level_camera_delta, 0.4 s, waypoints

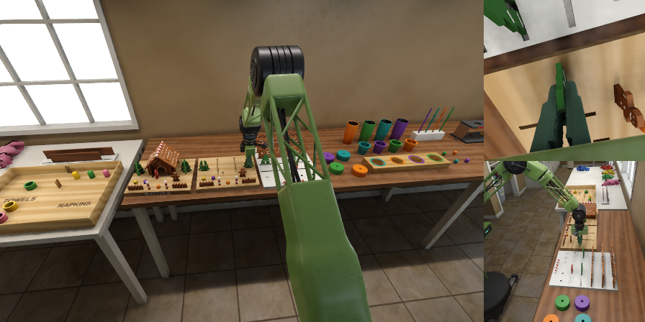R 37 725 939, 0 100 0, 11 0 -99, 7. Base. Camera 757, 0 60 80, 100 0 0

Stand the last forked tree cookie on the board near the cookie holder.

R500500500500500500514 B500500500
